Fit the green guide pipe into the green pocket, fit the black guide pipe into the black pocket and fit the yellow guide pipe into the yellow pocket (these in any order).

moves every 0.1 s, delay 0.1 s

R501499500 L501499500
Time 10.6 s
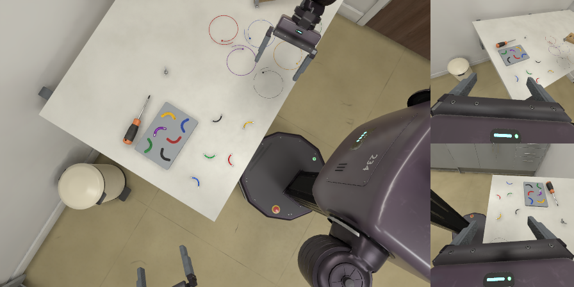C585 R544674318463567435410491542110e645632363 L468664193470566569587490548110e565618129

R501497500 L501497500
R501490500e500491500 L502490500e499491500
R502482500e500482500 L502481500e500482500
R502476500e499479500 L502476499e499479500
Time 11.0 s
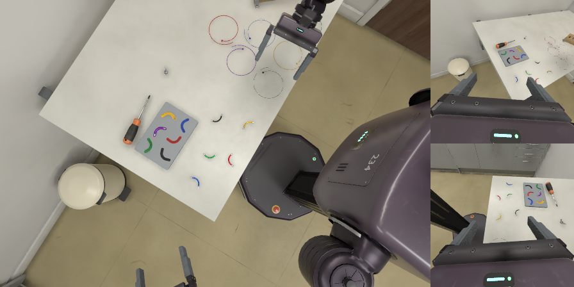C585 R544670318463567435410491542110e645628363 L468659193470566569587490548110e565614129

R502475499e499479500 L502475499e499479500
R501475499e499478500 L501475500e499477500
R501479500e499479500 L501479500e499478500
R501486500e499481500 L501485500e499480500
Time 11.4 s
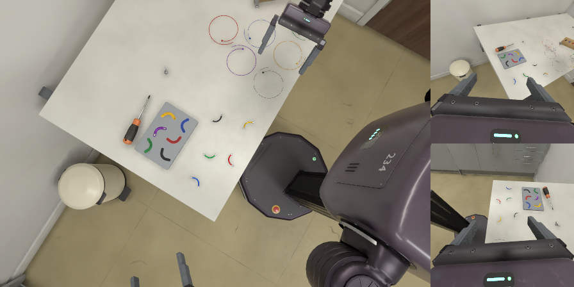C585 R544660318463567436410491542110e645620363 L468650192470566569587490548110e565607129

hold
R501499500
hold
hold
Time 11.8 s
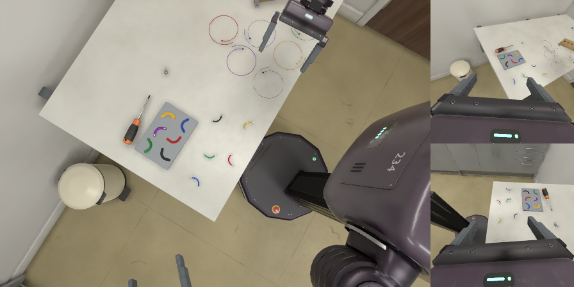C585 R544658318463567435410491542110e645616363 L468648192470566569587490548110e565602129

hold
L504505506499503500485
L508512513499507500470
L511519520498511500500
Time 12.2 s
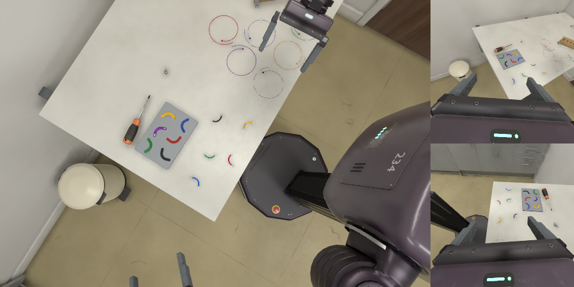C585 R544658318463567435410491542110e645616363 L469649194472566570589491545110e564601129

L513525524498514500460
L514529527497516500473
L515531529497517501473e469498500
L516532529497517501500e467502501
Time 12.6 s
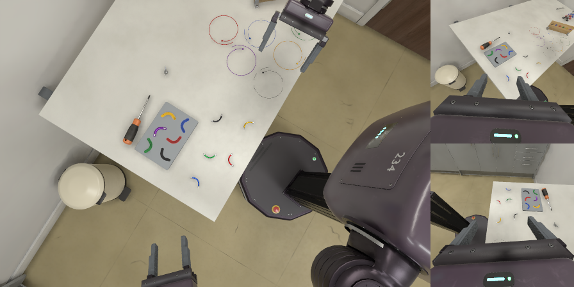C585 R544658318463567435410491542110e645616363 L474661206488569572597492524057e555599128

L516532528497517501484
L516532527497518501500
L516532527497518501484
L515533527497517502500
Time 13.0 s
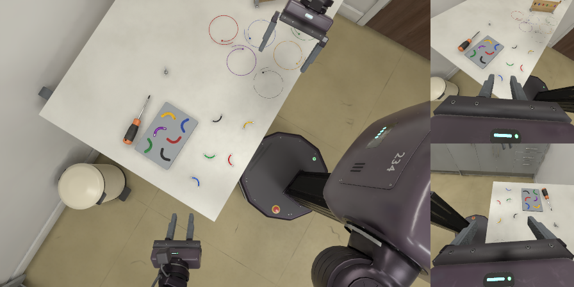C585 R544658318463567435410491542110e645616363 L481676218506572569600494497027e539600130

L515533526497517502500
L515532524497517502500
L514531523497517502500
L513531522497517502500
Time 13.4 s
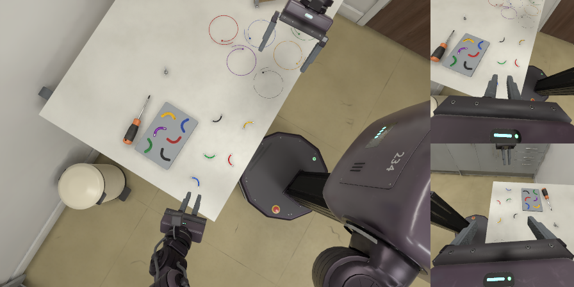C585 R544658318463567436410491542110e645616363 L487691229522575562596496471020e520601136

L513531521497517502500
L512531520498518503500
L511531518498518503500
L511530517498517503500
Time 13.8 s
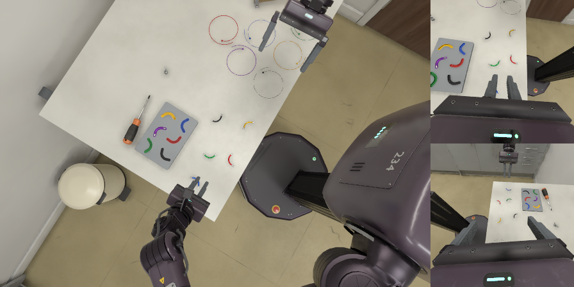C585 R544658318463567436410491542110e645615363 L492705239535578552585497447020e503606148

L510529515498517503500e472512536
L509529513498517504500
L507527512499517504500
L507524509499515503500
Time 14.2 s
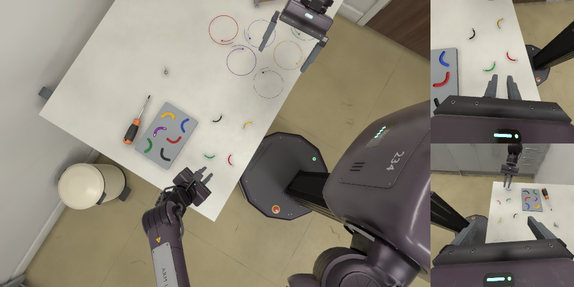C585 R544658318463567435410491542110e645615363 L496720246545581537565499424020e490614167

L505518507499512502500
L504513504499508502500
L502508502500505501500
L501503500500503501500
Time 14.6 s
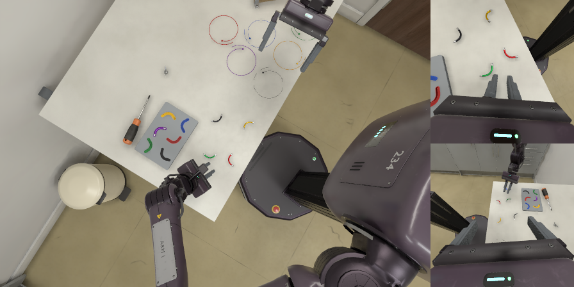C585 R544658318463567435410491542110e645615363 L497727248548583530554500416020e486617176

hold
hold
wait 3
L502499499
hold
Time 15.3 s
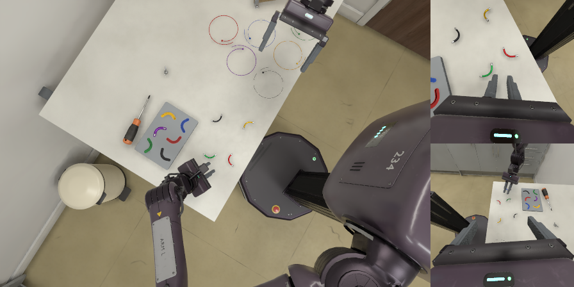C585 R544658318463567435410491542110e645615363 L497727248547583530553500415020e486617176

L501499499
hold
hold
L503502508
L506505516
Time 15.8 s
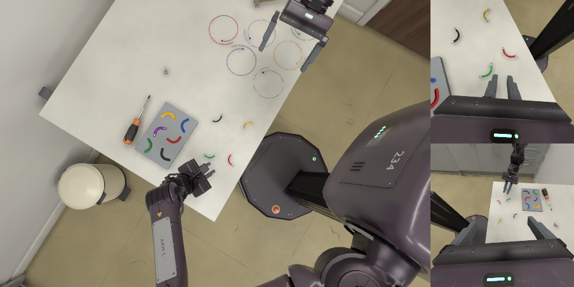C585 R544658318463567435410491542110e645615363 L498727248547583530553500415020e486617176

L508509522
L507511523
L506512516
L504510509500500500494
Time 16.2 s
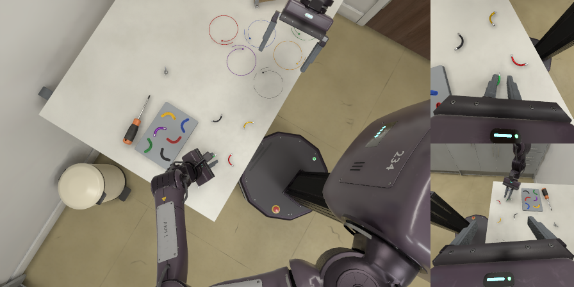C585 R544658318463567435410491542110e645615363 L500731258548583529553500415020e484621183

L502507503
L501504500
hold
hold
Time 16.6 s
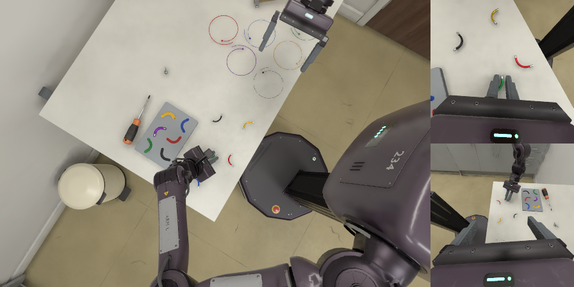C585 R544658318463567435410491542110e645615363 L501734259548583530553500415014e484623186

L500499499500500500486
hold
hold
hold
hold
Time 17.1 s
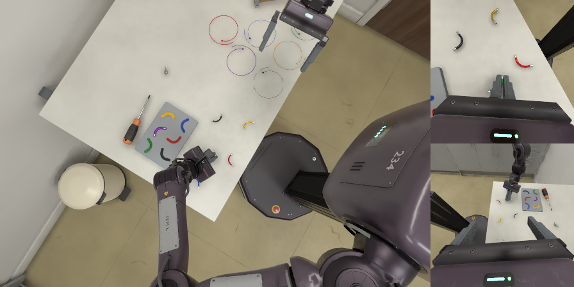C585 R544658318463567435410491542110e645615363 L501734259548583529553500415004e484623186

hold
L500494500
L499488500500498500500
L493481501500493500500
L487476503501488500500
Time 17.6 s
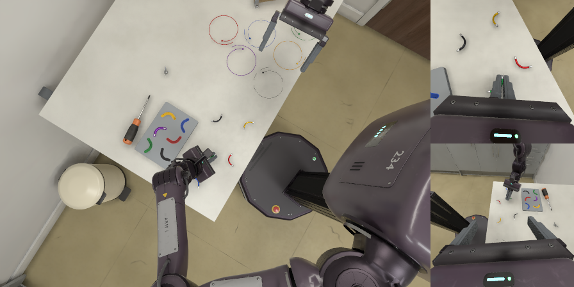C585 R544658318463567435410491542110e645615363 L499730260546583532557500418004e484621183

L483478504501484500500
L480483505500482500500
L479489505500482500500
L479492506500481500500
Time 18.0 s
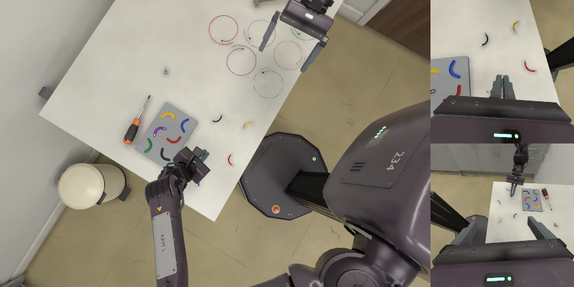C585 R544658318463567435410491542110e645615363 L492722262538583541574500433004e486618177

L479494506500481500500
L479495505500481500500
L478497504500481501500
L479498505501482501500
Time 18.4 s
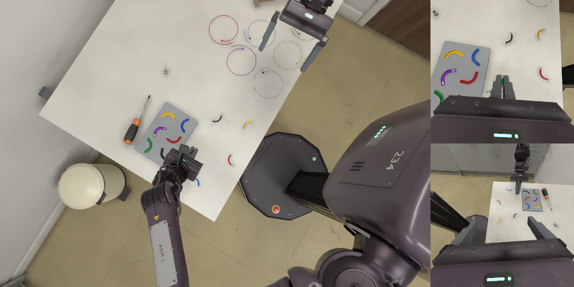C585 R544658318463567435410491542110e645615363 L482720264524583550590500457004e488618172

L478499505501482500500
L477500505500481500500
L477501505500481500500
L478501505500481500500
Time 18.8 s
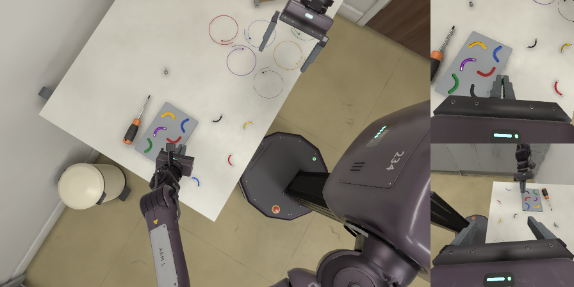C585 R544658318463567435410491542110e645615363 L472720267509583555599500484004e489619171

L477502504500481501500e498502505
L476504504500481501500
L476505505500482500500
L477507505500482500500
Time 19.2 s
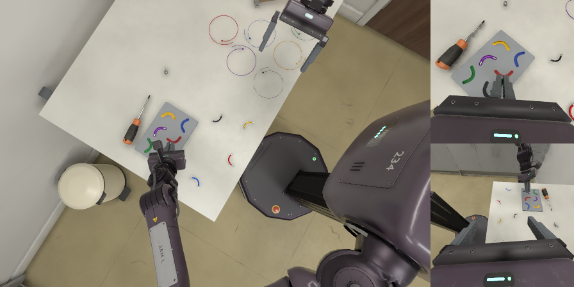C585 R544658318463567435410491542110e645615363 L460723269492583555599499516004e488621173

L477506505500484501500
L481507503500487501500
L486506502500491500500
L491504502500494500500
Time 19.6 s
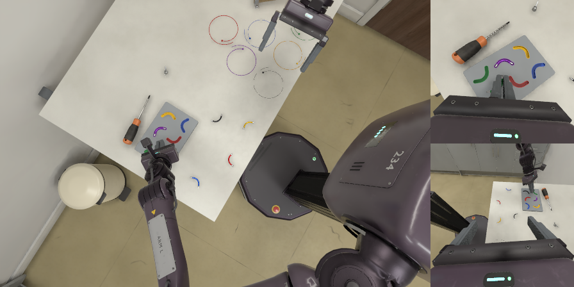C585 R544658318463567435410491542110e645615363 L452726271481583553594500534004e488624176

L496502500
hold
hold
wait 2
L494501501
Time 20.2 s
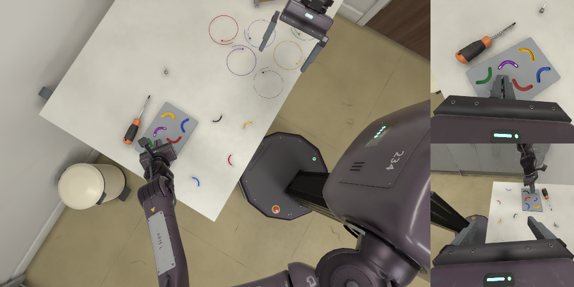C585 R544658318463567435410491542110e645615363 L450727271479583552593500538004e487625178

L486504502
L483506503
L483508503
L487508501
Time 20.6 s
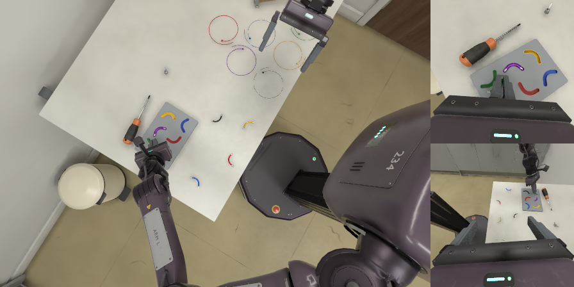C585 R544658318463567435410491542110e645615363 L445729272479583552593500538004e487626181

L494507500
L499505500
L501502499500500501516
L500500499
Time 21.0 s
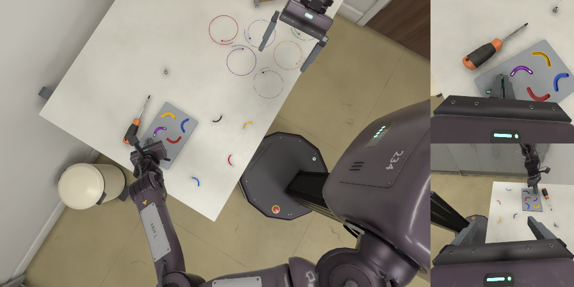C585 R544658318463567435410491542110e645615363 L441732273479583552593500538004e486629185

hold
hold
hold
hold
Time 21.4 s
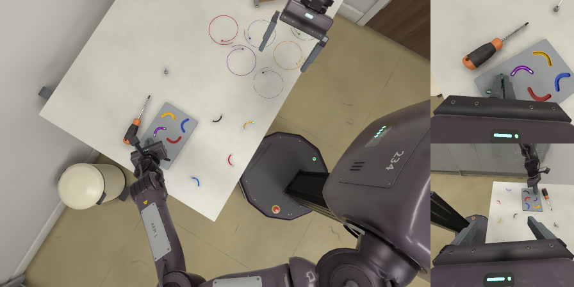C585 R544658318463567435410491542110e645615363 L440732273479583552593500538011e487629185

hold
hold
L504492500500499500500
L509484501500497500500
L520480503500493500500
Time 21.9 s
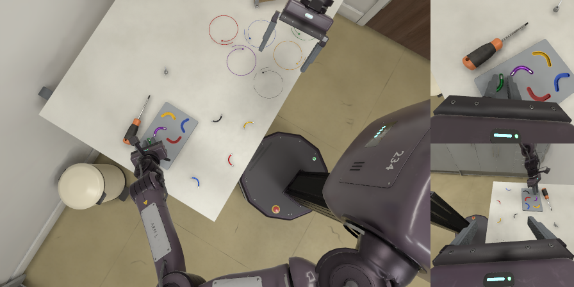C585 R544658318463567435410491542110e645615363 L441731273478583552592500538020e487628184

L533480505500489500500
L543483507500486500500
L547487508500484500500
L548491509500483500500
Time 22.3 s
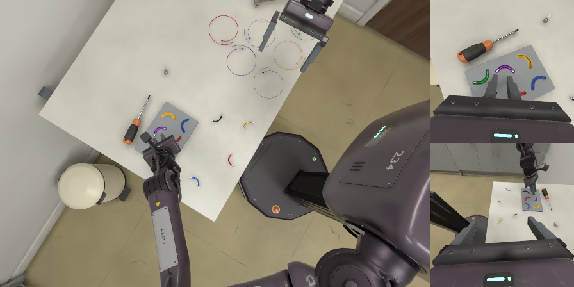C585 R544658318463567435410491542110e645615363 L456722275469583547584500555020e488626177

L550495510500483500500e499510512
L550497509500483500500
L550498509500483500500
L550499508500483500500
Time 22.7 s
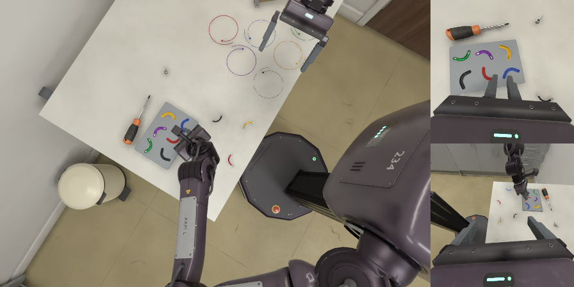C585 R544658318463567435410491542110e645615363 L475720279459583539569500572020e488630181

L551500508500483501500
L551502508500483501500
L551503508500484500500
L550504508500484500500
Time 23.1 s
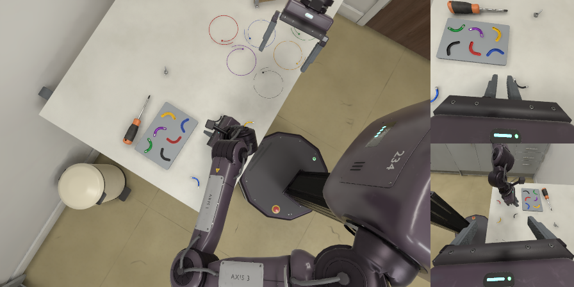C585 R544658318463567435410491542110e645615363 L500721284450582526546500589020e498651195

L550506508500484500500
L550507507500485501500
L548508507500486501500
L542508506500488500500
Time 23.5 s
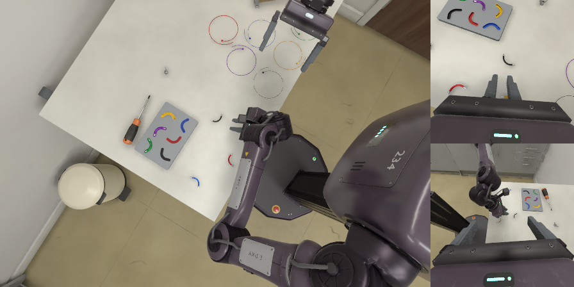C585 R544658318463567435410491542110e645615363 L523724287445582513523500597020e516667205

L534508505500491500500
L524507503500494500500
L515504501500497500500
L507502500500499500500
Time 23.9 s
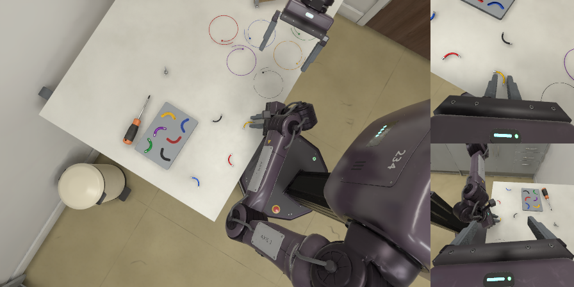C585 R544658318463567435410491542110e645615363 L535727290444582506511500599020e523671211

hold
hold
L500499499
hold
hold
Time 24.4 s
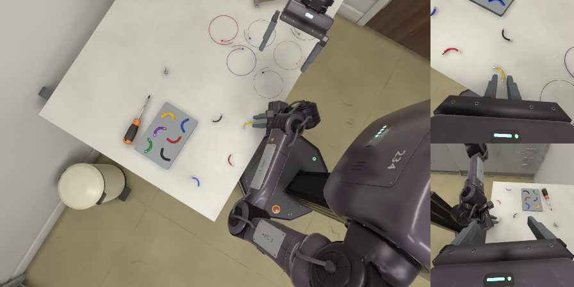C585 R544658318463567435410491542110e645615363 L537727290444582506511501599020e524671212

L500500498
hold
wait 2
L494505501
L489510503
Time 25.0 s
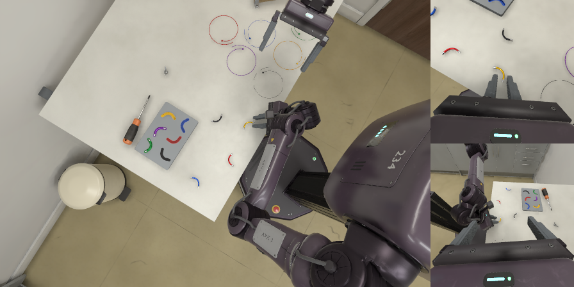C585 R544658318463567435410491542110e645615363 L537727290444582506511500599020e524671212

L489513502
L494514501501499500494
L497509500
L500504499500500500500
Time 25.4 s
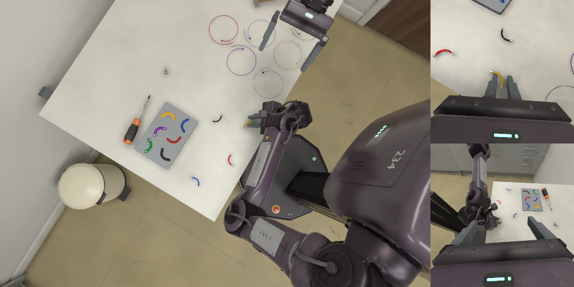C585 R544658318463567435410491542110e645615363 L533733291443582505509500600020e521669215

L501502499
hold
hold
L500499499500500500486
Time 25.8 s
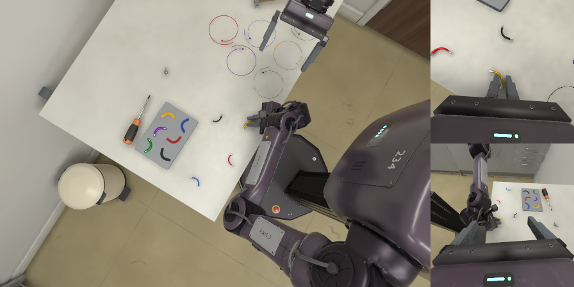C585 R544658318463567435410491542110e645615363 L533734291443582505510500600014e521669215

hold
hold
hold
hold
hold
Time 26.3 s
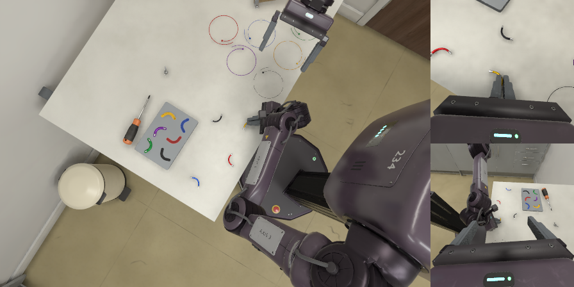C585 R544658318463567435410491542110e645615363 L533734291443582505510500600004e521669215

L499495499
L497489498501501500500
L490481498500504500500
L481475498500507500500
